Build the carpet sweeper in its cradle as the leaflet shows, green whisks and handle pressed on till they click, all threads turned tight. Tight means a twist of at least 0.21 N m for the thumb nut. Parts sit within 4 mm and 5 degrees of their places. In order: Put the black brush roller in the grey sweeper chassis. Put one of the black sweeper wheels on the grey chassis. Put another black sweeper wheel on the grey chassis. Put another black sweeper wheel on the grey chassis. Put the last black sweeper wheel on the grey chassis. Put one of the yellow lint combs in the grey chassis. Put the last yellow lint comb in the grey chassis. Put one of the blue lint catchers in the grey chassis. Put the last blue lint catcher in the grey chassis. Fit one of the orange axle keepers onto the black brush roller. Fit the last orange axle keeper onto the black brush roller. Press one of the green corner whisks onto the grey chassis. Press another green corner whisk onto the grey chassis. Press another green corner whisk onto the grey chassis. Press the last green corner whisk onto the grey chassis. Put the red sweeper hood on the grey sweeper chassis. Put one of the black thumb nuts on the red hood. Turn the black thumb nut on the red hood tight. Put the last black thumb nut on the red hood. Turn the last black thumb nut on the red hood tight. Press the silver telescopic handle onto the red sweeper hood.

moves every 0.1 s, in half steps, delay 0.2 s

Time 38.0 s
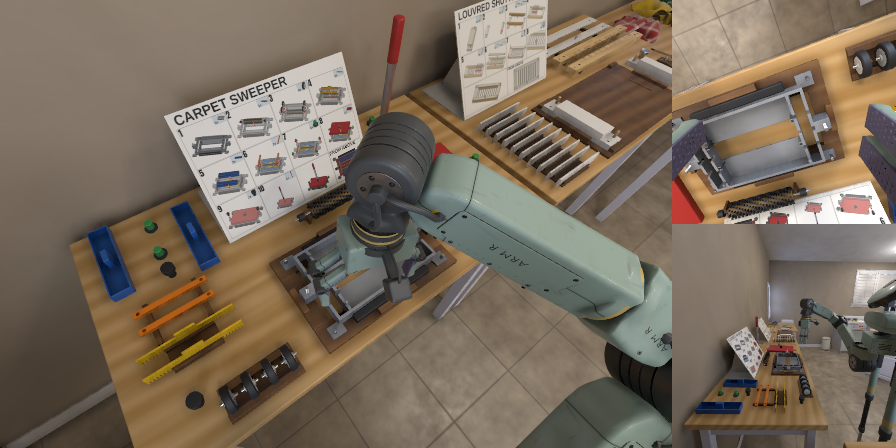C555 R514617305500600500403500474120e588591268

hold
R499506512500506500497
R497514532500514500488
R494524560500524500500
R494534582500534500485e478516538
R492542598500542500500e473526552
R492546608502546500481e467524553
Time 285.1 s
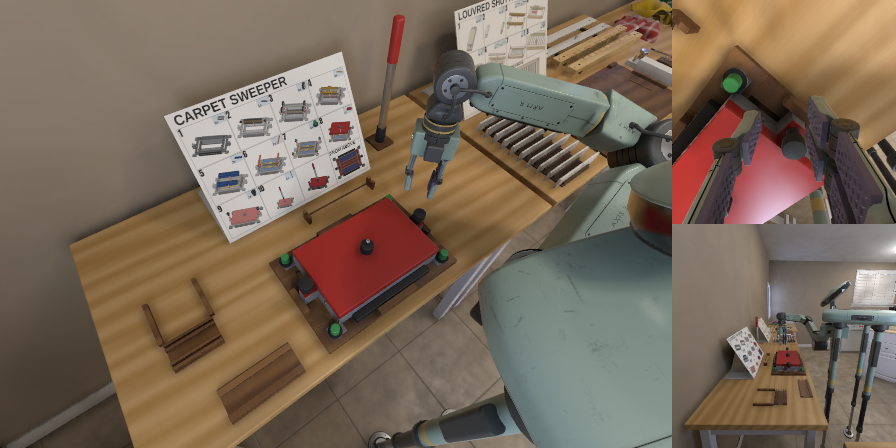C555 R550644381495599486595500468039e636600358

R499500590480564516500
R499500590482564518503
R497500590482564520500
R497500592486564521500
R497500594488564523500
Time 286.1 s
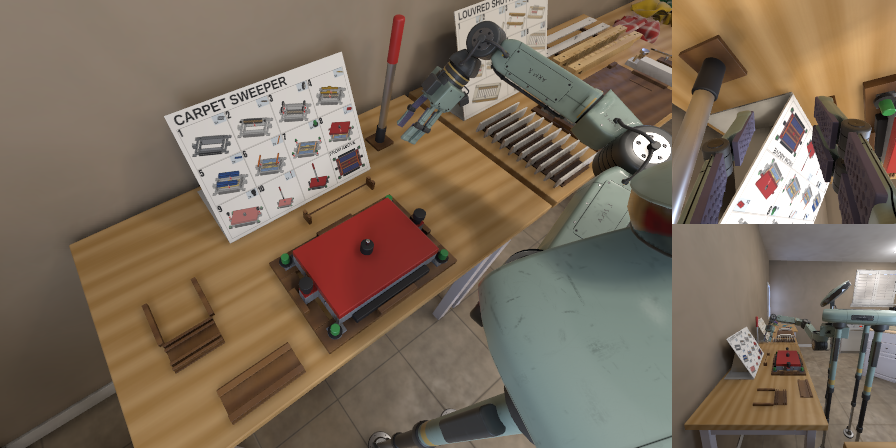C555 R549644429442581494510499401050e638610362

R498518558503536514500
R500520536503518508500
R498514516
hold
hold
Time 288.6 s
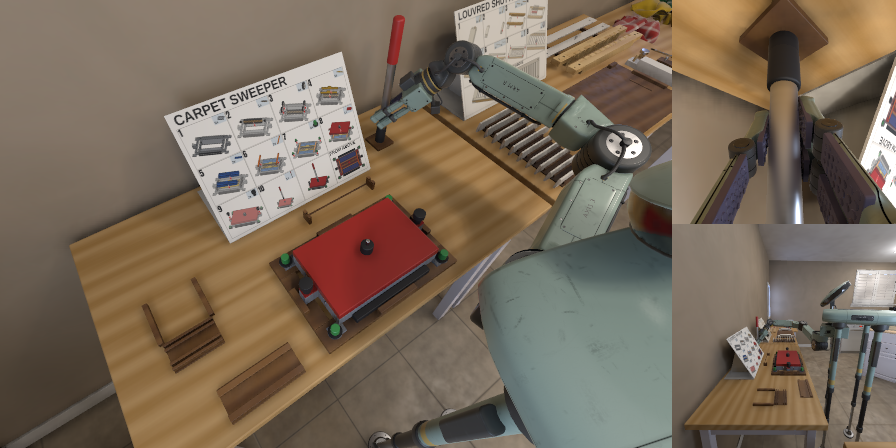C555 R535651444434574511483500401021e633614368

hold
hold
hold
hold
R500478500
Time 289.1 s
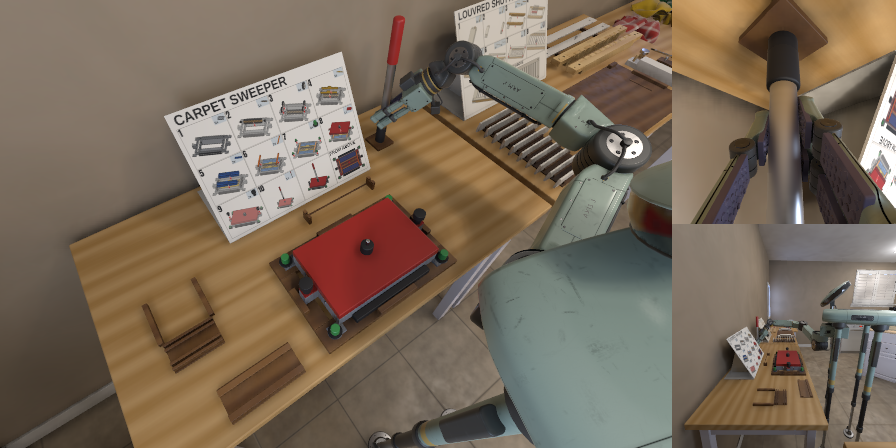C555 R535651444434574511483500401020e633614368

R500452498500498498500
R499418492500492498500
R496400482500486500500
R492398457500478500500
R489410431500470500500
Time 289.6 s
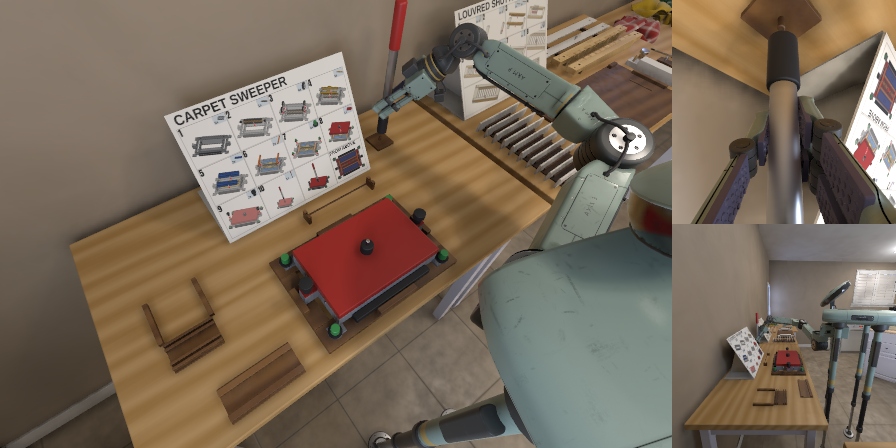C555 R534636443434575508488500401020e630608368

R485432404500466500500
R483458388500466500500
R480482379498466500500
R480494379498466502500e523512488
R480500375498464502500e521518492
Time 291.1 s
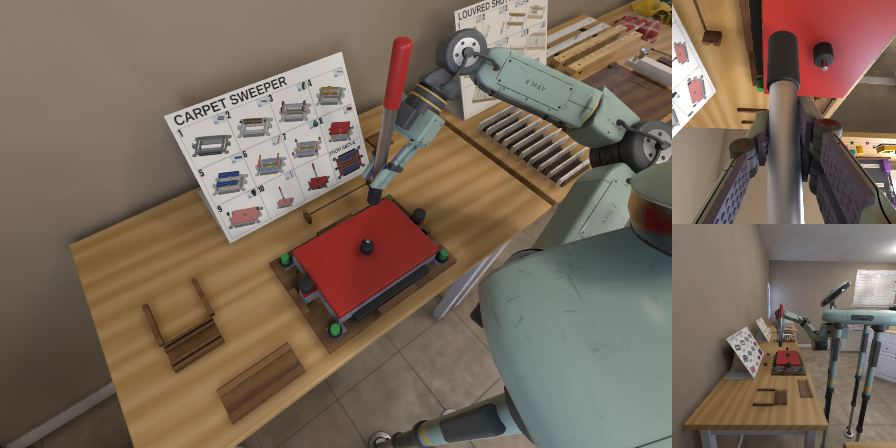C555 R521622356452575455568500427020e634605363

R491514431498482500500e485506515
R494518455
R496518476
R499512492
hold
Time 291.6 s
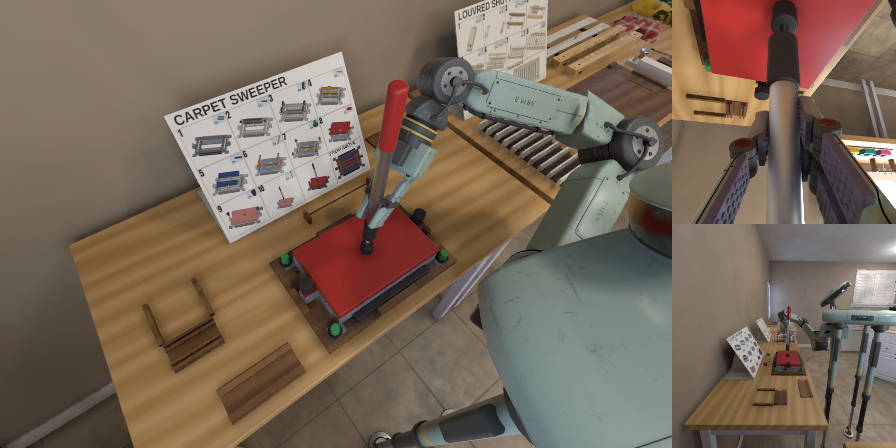C555 R519625341458575449577500436020e631606366

hold
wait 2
R498502502498500498500
R498504502
R498508502
R500508500
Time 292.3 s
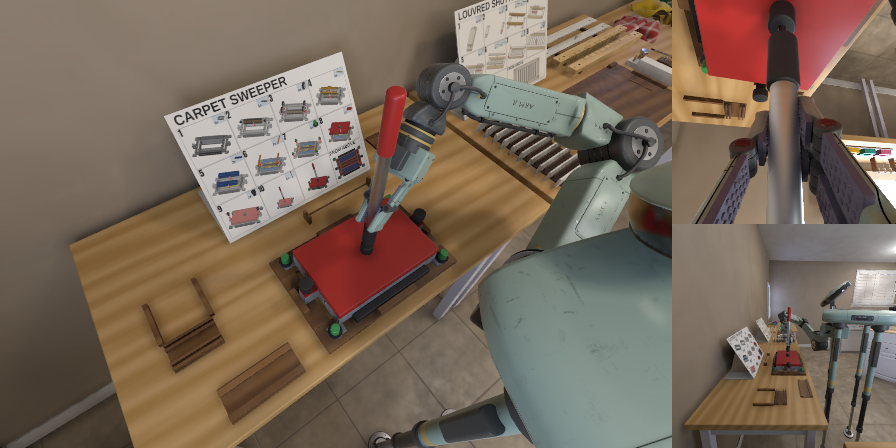C555 R518627341458574448577498436020e631606367

R500510500
R500510500
R500510500
R500510500
R500510500
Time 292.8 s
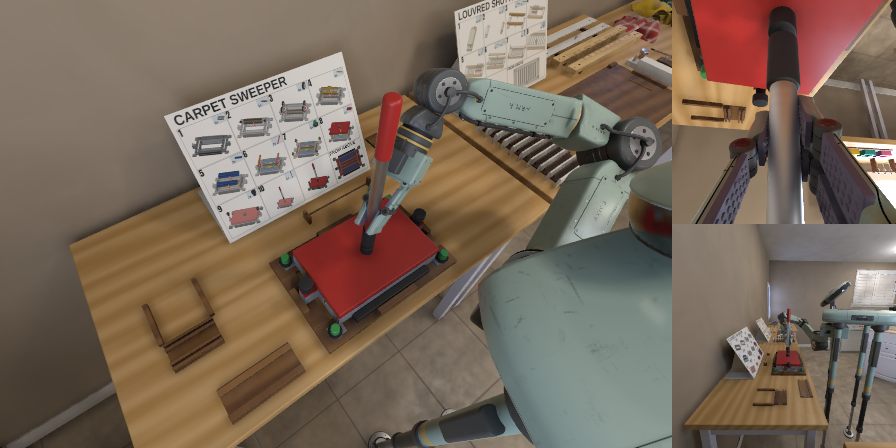C555 R518629341458575448577498436020e631607367

R500510500
R500510500
R500510500
R500514500
R500518500
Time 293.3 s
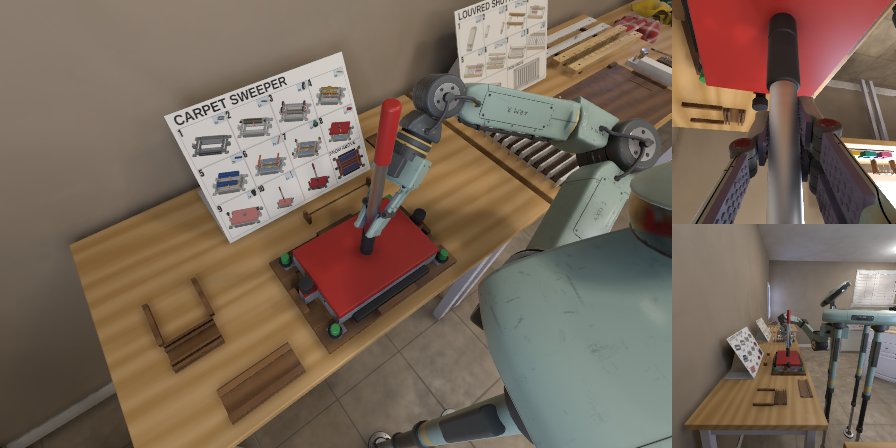C555 R518631341458574448577498436020e631608367

R498522500
R498522498
R498522498
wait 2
R498512498
R498502498500500498525
R498500498
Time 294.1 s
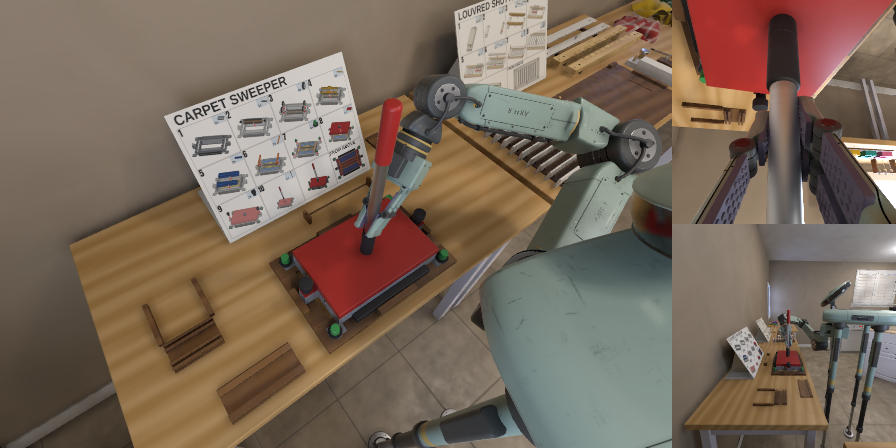C555 R519631341458574448577498436020e632608367

hold
hold
hold
hold
R502498502500500500503
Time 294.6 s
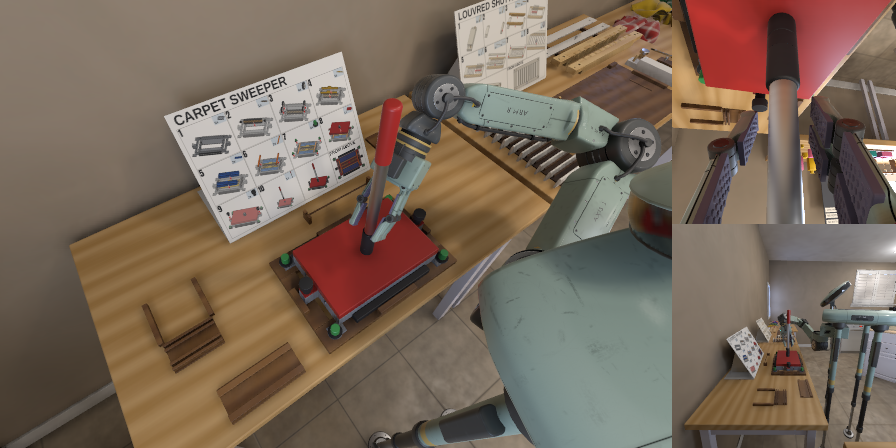C555 R518631341458574448577498436045e631608367

R507488509
R514472519500500500509
R525456531
R530446539500500500510
R536438544
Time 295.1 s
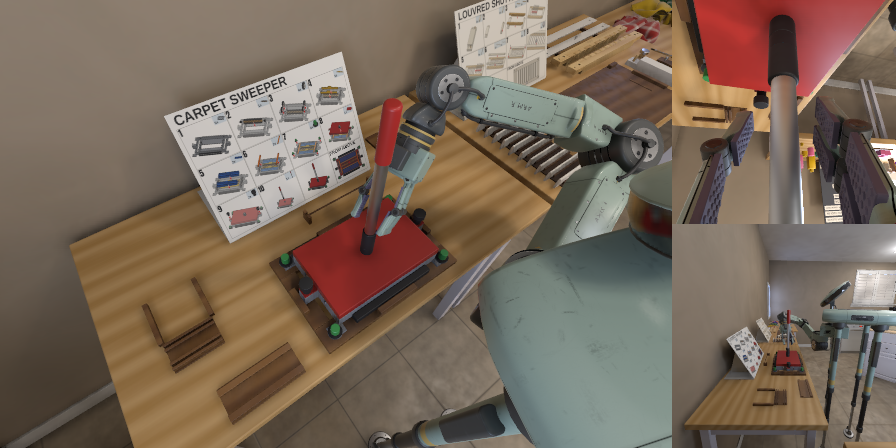C555 R521626344458575448577498436054e632607366

R536436546500498500511
R536434546e498490498
R534436543500500500508e494488499
R530444539e494488499
R525456531500500498503
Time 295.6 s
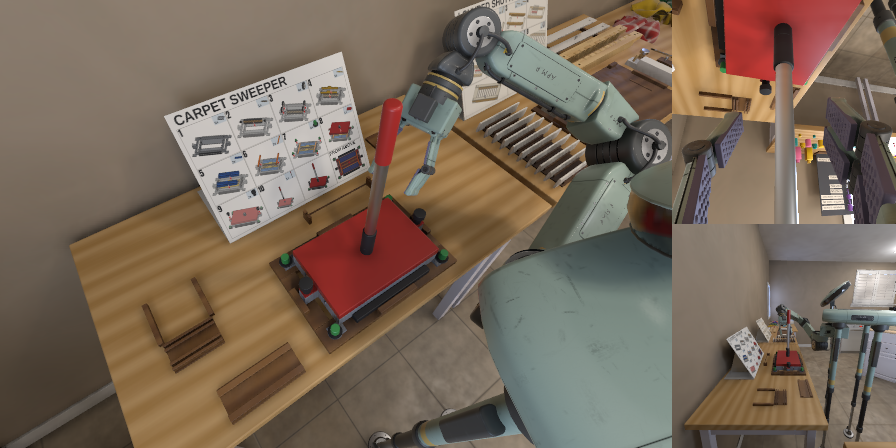C555 R530609356458574448577498436072e633605364

R520468524
R513478515
R505488509
hold
R500500500
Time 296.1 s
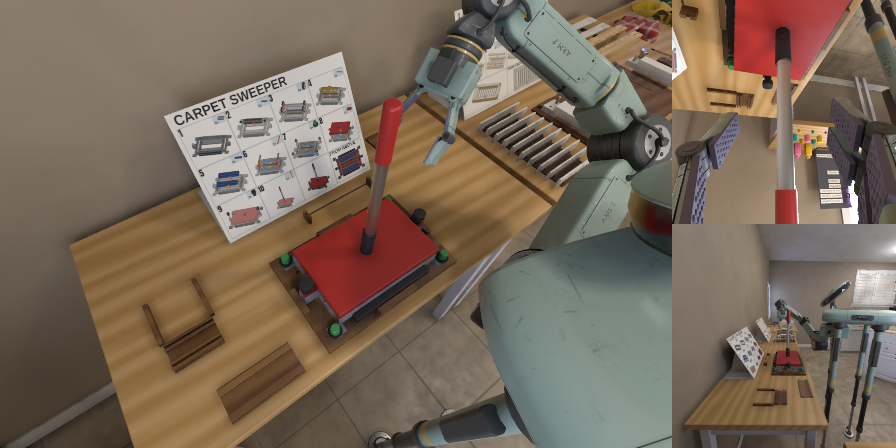C555 R535601362459575448577498436075e632602364

hold
hold
hold
hold
hold
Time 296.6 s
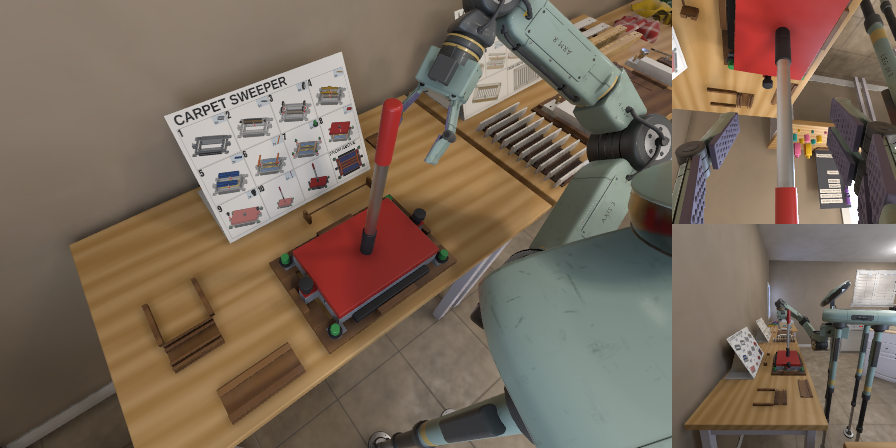C555 R535601362459575448577498436075e632602364

hold
hold
hold
hold
hold
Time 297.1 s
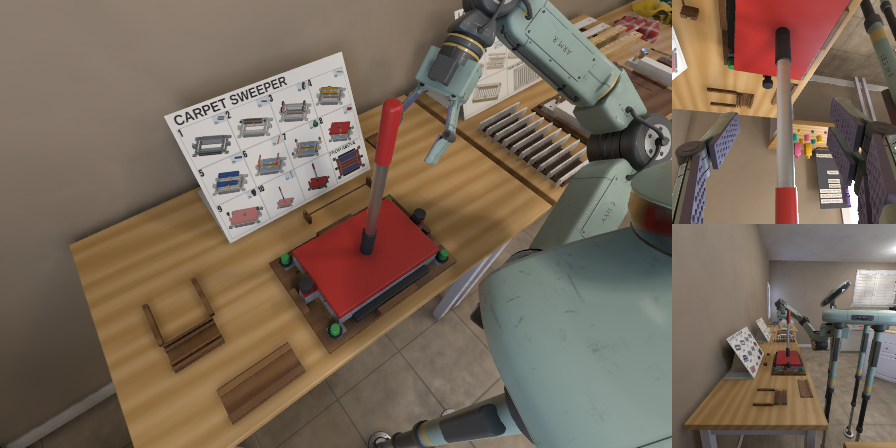C555 R535601362459575448577498436075e632602364

done
